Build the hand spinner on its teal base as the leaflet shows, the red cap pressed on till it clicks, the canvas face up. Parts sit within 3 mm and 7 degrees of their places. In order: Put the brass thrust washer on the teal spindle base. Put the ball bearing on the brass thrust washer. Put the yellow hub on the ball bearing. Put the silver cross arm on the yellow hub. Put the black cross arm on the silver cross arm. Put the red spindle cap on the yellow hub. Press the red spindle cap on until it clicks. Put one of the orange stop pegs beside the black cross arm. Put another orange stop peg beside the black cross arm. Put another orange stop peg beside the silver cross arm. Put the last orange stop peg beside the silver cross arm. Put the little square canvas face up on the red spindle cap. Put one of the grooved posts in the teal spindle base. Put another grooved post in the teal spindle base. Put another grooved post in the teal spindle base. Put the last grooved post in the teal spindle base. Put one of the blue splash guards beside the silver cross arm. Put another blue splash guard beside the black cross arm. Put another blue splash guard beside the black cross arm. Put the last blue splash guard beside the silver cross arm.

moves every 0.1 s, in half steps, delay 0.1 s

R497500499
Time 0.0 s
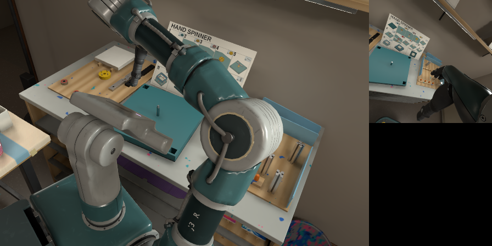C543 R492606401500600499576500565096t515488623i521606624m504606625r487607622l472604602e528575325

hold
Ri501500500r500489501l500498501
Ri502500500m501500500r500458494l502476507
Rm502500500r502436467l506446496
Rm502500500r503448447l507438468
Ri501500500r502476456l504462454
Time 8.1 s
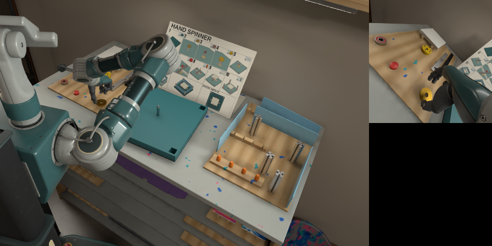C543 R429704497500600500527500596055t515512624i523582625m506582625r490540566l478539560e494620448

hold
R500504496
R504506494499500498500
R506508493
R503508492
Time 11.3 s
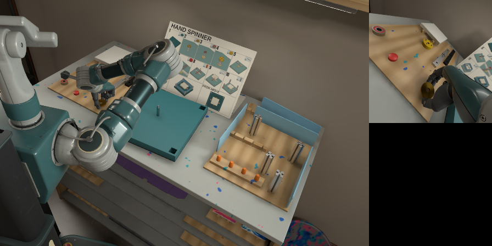C543 R432711495500600500527500596037t515518625i524570626m507569625r490540566l478539560e496624448

Rt500508499i499496499m500498499r500500499l501500499
Rt500514497i499493498m499496498r500500497l501500497
Rt501517497i499492499m499494498
Ri499493498r500500497l501500497
R499490498i499491498m500494498r500500497l501501497
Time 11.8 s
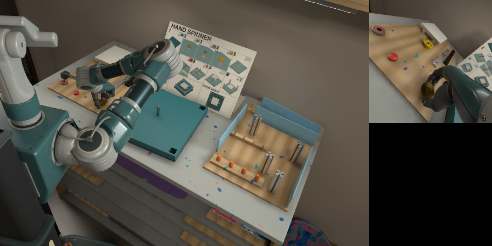C543 R432711495500600500527500596034t515520624i524570626m506568625r490540563l479539557e496624448

R501476497
R516454493r500500497l500500498
R540438487500498500500r500500497l500500498
R567432479e567462434
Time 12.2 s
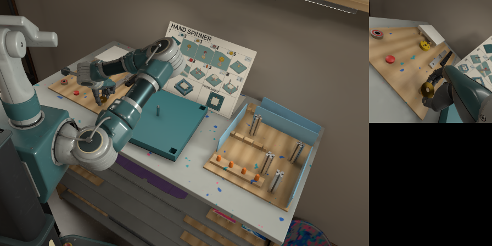C543 R435705494500600500527500596034t515520624i524570625m506568625r490540560l479539554e498622446

R583436475500496500500r500501497l500501498e578468420
R593444472499494498500e584482408
R597452473499494498500e584498402
R601458471500496500500e581508395
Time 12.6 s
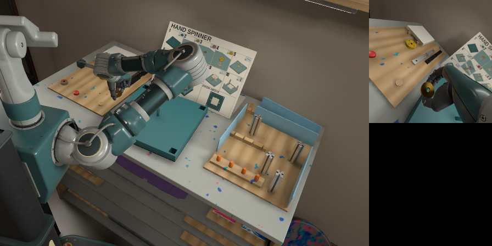C543 R453692489500600500524500597034t515520624i524570625m506568625r490541557l479540552e514615430

R601464471500496500500r500501499l500501499
R605472469500494500500
R605480469499494498500
R598498470499496498500r499502499l500501500e555568402
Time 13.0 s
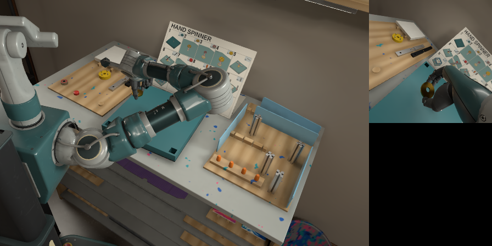C543 R475685483500600500520500598034t515520624i524570625m506568625r490542556l478541551e530619407

R585516474499496498500
R558528483
R527528492
R505520498
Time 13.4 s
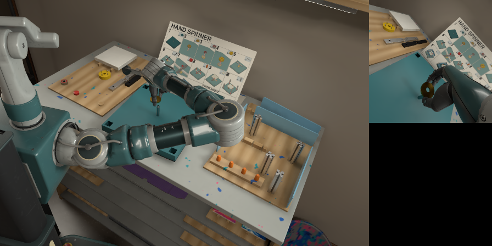C543 R491689478500600500518500598034t515520624i524570625m506568625r490543556l478542551e538632390

hold
R497500497
hold
hold
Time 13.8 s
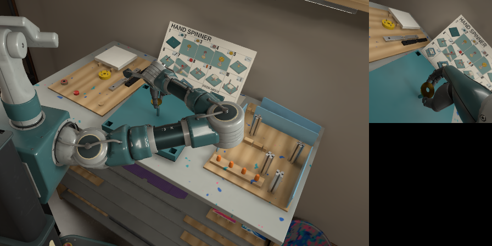C543 R491691478501600499518501598034t515520624i524570625m506568625r490543556l478542551e539633390

R499500498
R500502496501500502500
R503504492
R505504491501500502500
R505504491501500502500
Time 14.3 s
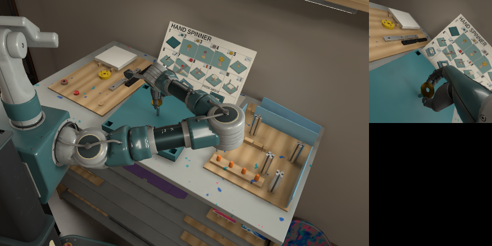C543 R492691478500600500518500598034t515520624i524570625m506568625r490543556l478542551e539634388

R503506492
R501506493501500502500
R500508496e503518492
R499510498
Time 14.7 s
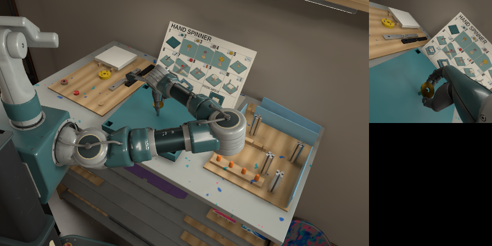C543 R493693476498600500518500598034t515520624i524570625m506568625r490543556l478542551e540636386

R499512498
R497510499
R497510497
R497508499
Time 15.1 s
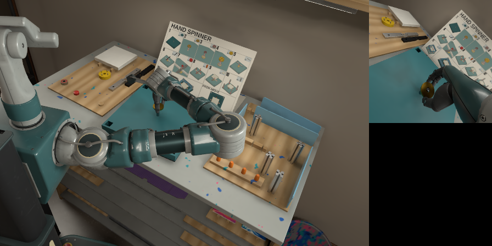C543 R493695476498600500518500598034t515520624i524570625m506568625r490543556l478542551e540638386

R497510499
R497510499
R497510499
R497510499
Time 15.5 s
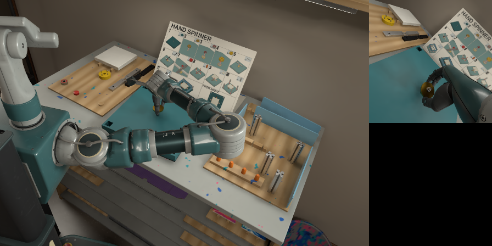C543 R493697476498600500518500598034t515520624i524570625m506568625r490543556l478542551e540639386

R497510499
R497510499
R498510496
R498510496
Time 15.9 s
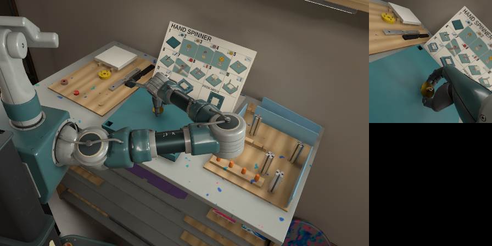C543 R493700476498600500518500598034t515520624i524570625m506568625r490543556l478542551e540639387

R497510499
R497510499
R497510499
R497510499
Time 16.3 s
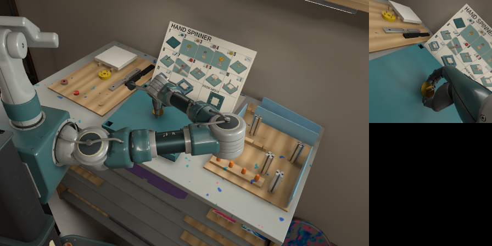C543 R493702476498600500518500598034t515520624i524570625m506568625r490543556l478542551e540640387

R497510499
R499508498
R499508498
R497498499
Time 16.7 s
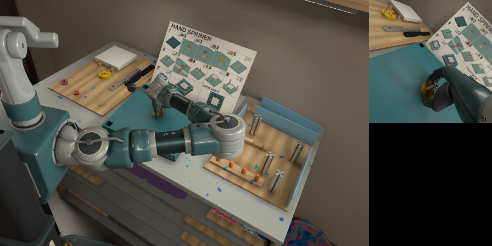C543 R493704476498600500518500598034t515520624i524570625m506568625r490543556l478542551e540641387

hold
hold
hold
hold
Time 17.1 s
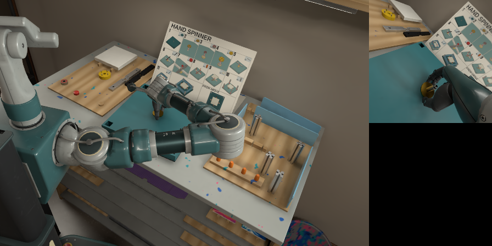C543 R493704476498600500518500598034t515520624i524570625m506568625r490543556l478542551e540641387

hold
Rt500508499i499495499m500497500
Rt500501500i500499500m500499500
Rt500499500i500501500m500501500
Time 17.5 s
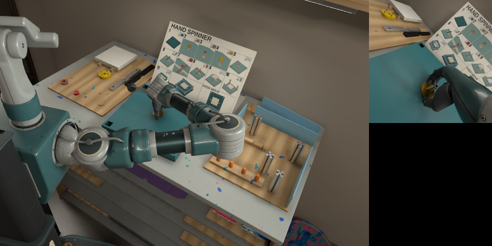C543 R493704476498600500518500598035t515520625i524570625m506569625r490543556l478542551e540641387

R499498498t500499500i500502500m500502500
Rt500498500i500502500m500502500
Rt500498500i500503500m500503500
Rt500493500i500508500m500509500r500499502l500499501
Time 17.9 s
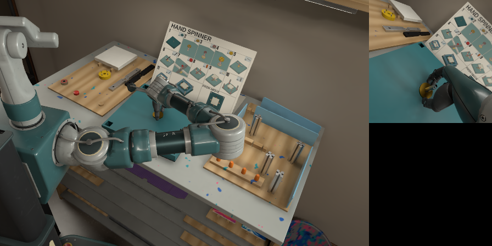C543 R493704476498600500518500598039t515518625i524572626m506571625r490543556l478542551e540641387

Rt500495500i500508500m500509500r500498506l501498505
Rm500507500r500499504l500499503
Rr501497504l501498505
Rr500498504l500500503
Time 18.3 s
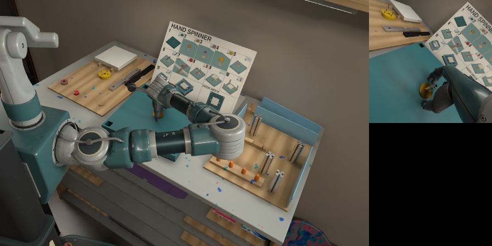C543 R493704476498600500518500598053t515513625i524580626m506580625r490542560l478541555e540641387

hold
Rr500500502l500500502
R497498497r500500502
R497492497
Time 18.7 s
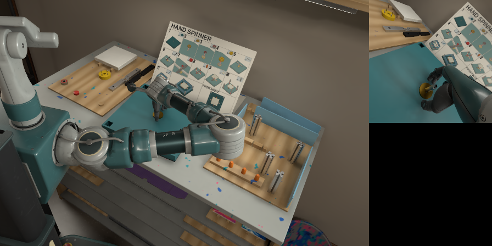C543 R493704476498600500518500598053t515512625i524581626m506580625r490539564l478540558e540641387

R496480500r500501501l501500501
R485468505500496500500r500501501
R459460516500492500500l501499501
R432460530499488498500
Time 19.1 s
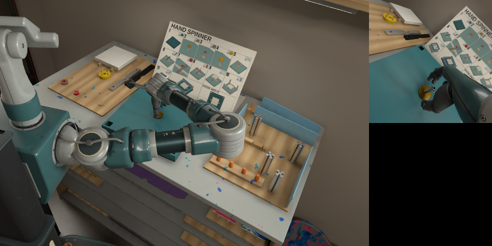C543 R492700476498600500517500599053t515512625i524581626m506580625r490540566l479540559e540640387

R413466540499486498500e476454580
R401476543500484500500e465452590
R399482544500482500500
R399486544500482500500
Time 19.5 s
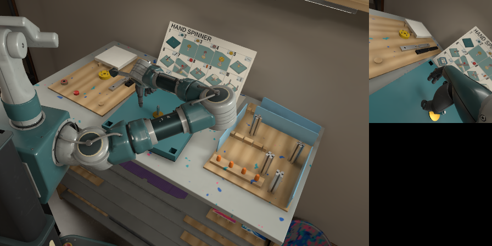C543 R473693485498600499506501600053t515512625i524581626m506580625r490540566l479539560e535631404

R397488545500482500500
R396492546502482499500e440478587
R397496543502482499500e437480580
R397496543500482500500e435490576
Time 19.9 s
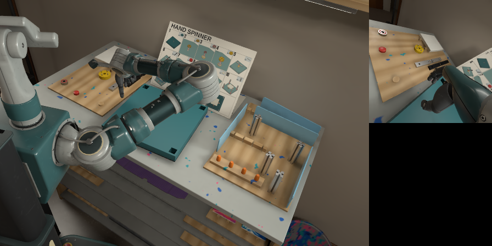C543 R452691495499600499493501600053t515512625i524581626m506580625r490540566l479539560e524625423

R397498545500482500500e434498573
R397500545502482499500e429498568
R399502544503482501500e425504563
R399502544503482501500e425508557
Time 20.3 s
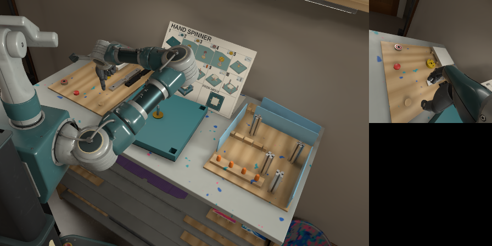C543 R431691505500600499479501598053t515512625i524581626m506580625r490540566l479539560e509623439

R399506544500482500500e421512554
R397510545500482500500e416518552
R397512545502482499500e416524548
R399516544502482499500e414528542
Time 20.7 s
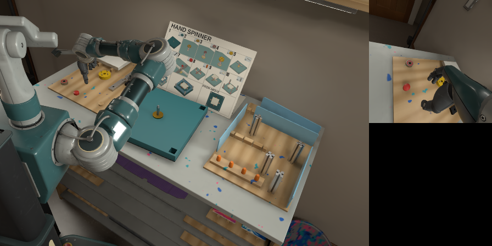C543 R410693515500600498467502594053t515512625i524581626m506580625r490540566l479539560e491625451

R401518543503482501500e412536539
R407526541503484501500e414544533
R418536536502486499500e420550526
R440540527502490499500e443558519
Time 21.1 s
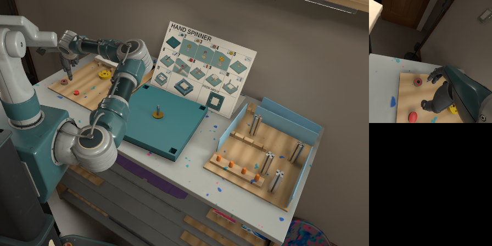C543 R390698524501600499455501589053t515512625i524581626m506580625r490540566l479539560e473632459

R469536514e473556512
R493526503503498501500e498542505
R502512499e502524504
R502504499500500500500
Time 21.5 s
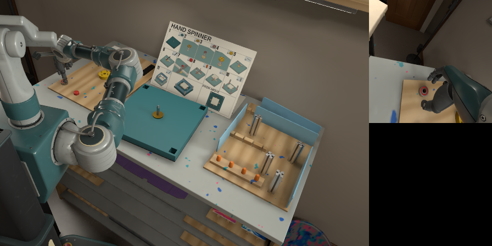C543 R383705527501600500451501587053t515512625i524581626m506580625r490540566l479539560e465642462

hold
hold
R498508496t500505500i499495500m500495500
R497516497501502502500e501526502
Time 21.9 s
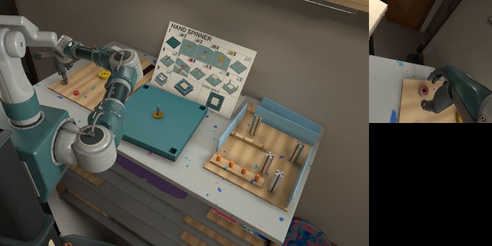C543 R384705527501600499452501588053t515512625i524581626m506580625r490540566l479539560e465643462

R497524497t500505500e504534500
R499526498t500504500i500498500e501534502
R499520498t500501500e501530502
R499514498e500522500
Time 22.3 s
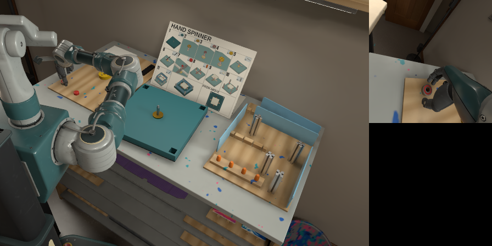C543 R383710527500600499452500588043t515518625i523576626m506575625r490540566l479539560e466648462

Re500512500
R499500498502500499500
hold
hold
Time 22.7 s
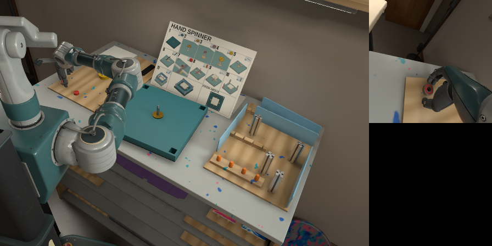C543 R383711527500600500452500588043t515518625i523575626m506575625r490540566l479539560e466651462

Rt500503500i500497500m500497500
Rt500505500i500494500m500495500
Rm500495500
Rt500506500i500494500m500495500
R499502498t500505500i500494500m500495500
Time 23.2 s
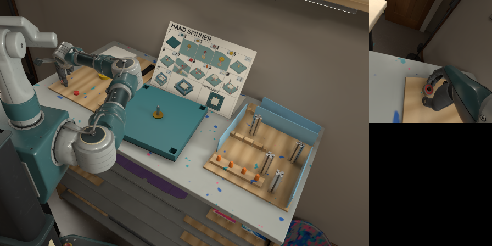C543 R383711527500600500452500588034t515521625i523570626m506571625r490540566l479539560e466651462

Rt500506500i500494500m500495500
Rt500506500i500494500m500495500
Rt500507500i500499500m500495500
Rt500502499m500495500
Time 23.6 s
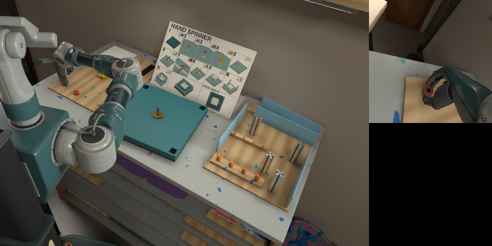C543 R383711527500600500452500588026t515524625i524565626m506565626r490540566l479539560e466651462

Rt500508498i500496499m500498499
Rt501513497i499492498m500497498r500500498l500500498
Rt501519495i499490497m500495497r500500497
R499500498m500494497l501500497
R501490497r500500497
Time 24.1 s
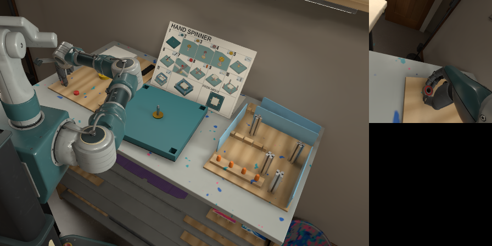C543 R383711527500600500452500588024t515525625i524564626m506564625r490540564l479539558e466651462

R508476494t502517496r500500497l501501497
R530458485e541504495
R555448471500498500500i498490497r500500497l500500498
R579452461l500500498
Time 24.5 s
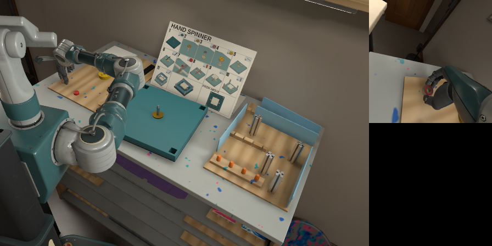C543 R386706526500600500452500588023t514526625i524564626m506564625r490540561l479540555e469650462

R588454457500498500500t503517496r500501497l500500498
R594460455500496500500
R595466454r500501498l500501498e595480458
R595470452e596478449
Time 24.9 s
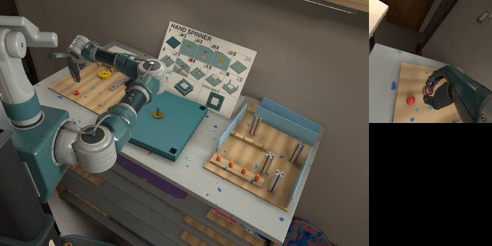C543 R404697518500600501451499587023t515526625i524564626m506564625r490541558l479540553e489647456

R595470452498498501500
R595474452498496501500r499501499l500501499
R595474454
R597478453499496498500
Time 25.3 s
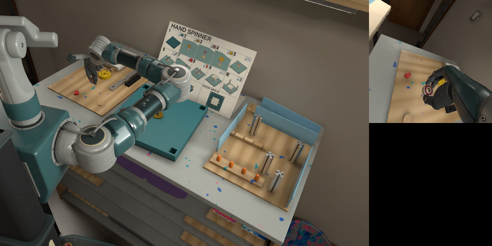C543 R424691508499600501449499586023t515526625i524564626m506564625r490541557l479541551e509644444

R596478451r500502499e573492422
R596480451497498499500
R595482452497496499500
R595484454
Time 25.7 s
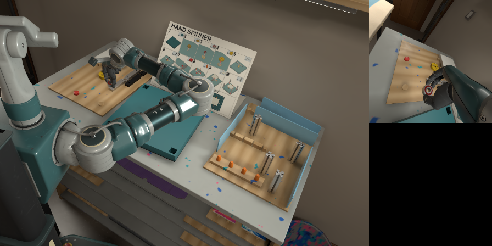C543 R445686498499600501448499585023t515526625i524564626m506564625r490543556l478541551e525643428

R597488453
R599488452500498500500
R598492450500496500500e537504401
R597496453
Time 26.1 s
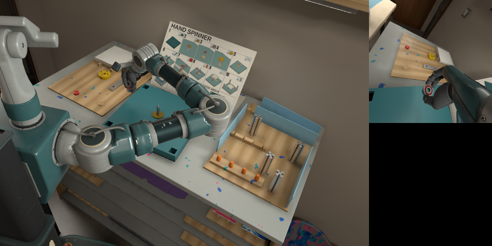C543 R466684488499600500446499584023t515526625i524564626m506564625r490543556l478541551e536645409

R595500454497498499500
R587512455497498499500
R573520463
R546526475500498500500
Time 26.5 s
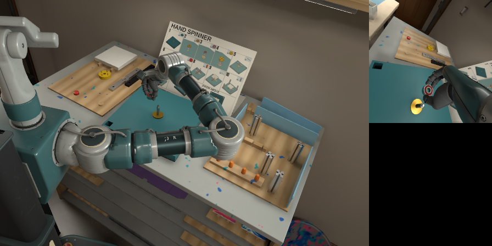C543 R486684479499600500444500583023t515526625i524564626m506564625r490543556l478541551e541647389

R519526489
R503516497
R497504499499500498500
R497498499
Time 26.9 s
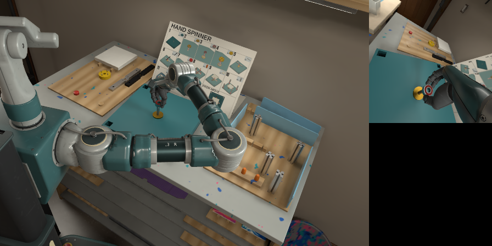C543 R492689476499600500443500582023t515526625i524564626m506564625r490543556l478541551e541649383

hold
hold
R496500502498500501500
R495504502496500502500
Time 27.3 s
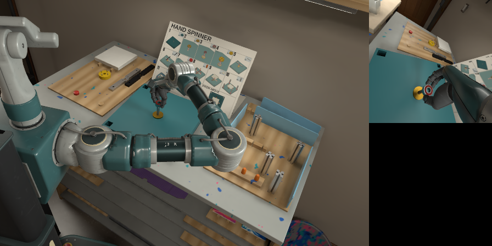C543 R493689476499600499443500582023t515526625i524564626m506564625r490543556l478541551e541649383

R493508503496500502500
R494510501496500502500t504517496
R496510500
R497510499
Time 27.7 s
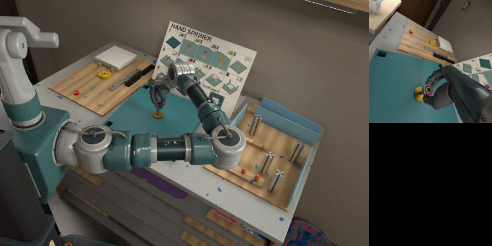C543 R492691476498600496443502582023t516526625i524564626m506564625r490543556l478541551e541649385

R497510499
R497510499
R499510498
R499510498
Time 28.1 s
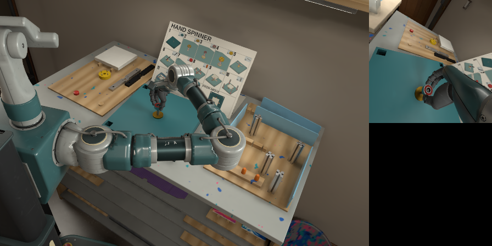C543 R492694477498600496443502582023t516526625i524564626m506563625r490543556l478541551e541650385

R497510497
R497510497
R497510499t501517496i498489497m500495499
R497510499
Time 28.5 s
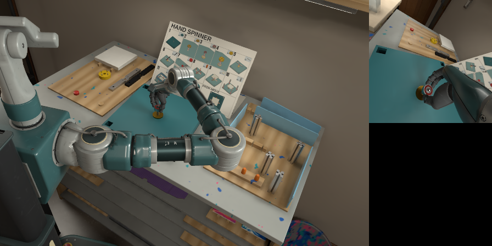C543 R492696476498600497443502582023t516526625i524564626m506563625r490543556l478541551e541650385

R497510499
R497510499
R497510499
R497510499
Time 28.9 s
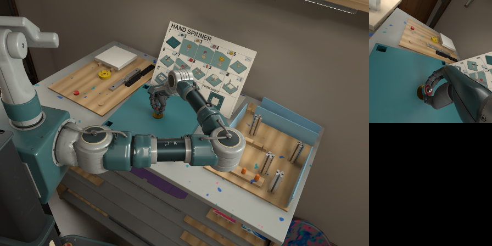C543 R492698476498600496443502582023t515526625i524564626m506564625r490543556l478541551e541651385

R497510497
R497510497
R497510499
R497510499
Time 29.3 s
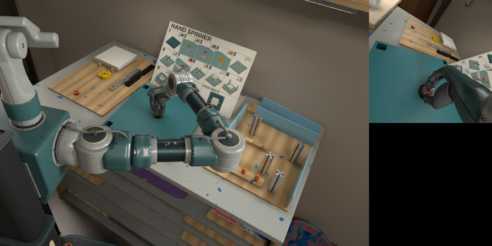C543 R492701476498600496443502582023t515526625i524564626m506564625r490543556l478541551e541651385

R497510499
R497508499
hold
hold
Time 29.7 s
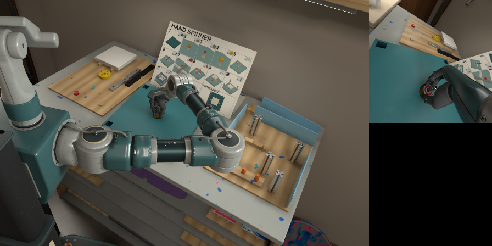C543 R492703477498600497443501582023t515526625i524564626m506564625r490543556l478541551e541652385

Rt502513497i498492497m500496498
Rt501504499i499497499m500499499
Rt500499500i500501500m500501500
Rt500499500i500501500m500501500
Rt500498500i500502500m500502500
Rt500498500i500502500m500503501
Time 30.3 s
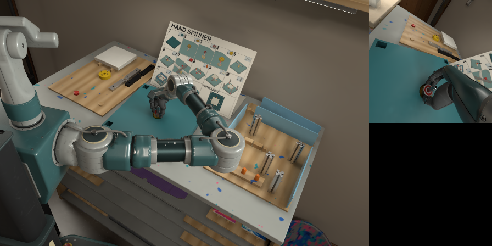C543 R492703477498600497443502582026t515524625i524566626m506564625r490543556l478541551e541652385

Rt500495500i500507500m500507501r500499501l500499501
Rt500492500i500511500m500514501r500499502l501498503
Rt500488500i500515500m500522500r500498506l501498505
Rt500485500i500516500m500525499r500499504
